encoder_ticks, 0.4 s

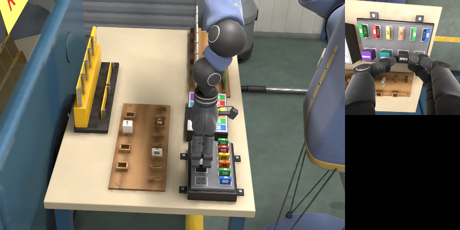R joints 125 -12 -101 106 -63 27 114, 471 329 88, 1 0 -100, -13 99 0, 30, tips 0 -28 175, 15 25 177, -15 25 178. Torso joints 505. Camera 387 1488 1067, 11 -80 -59, -99 -16 3
3467,1911,904,3253,1334,2355,3347,30,0,-28,175,15,25,177,-15,25,178,505

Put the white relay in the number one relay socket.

3477,1965,869,3238,1334,2378,3271,32,0,-28,176,15,27,178,-15,27,178,504
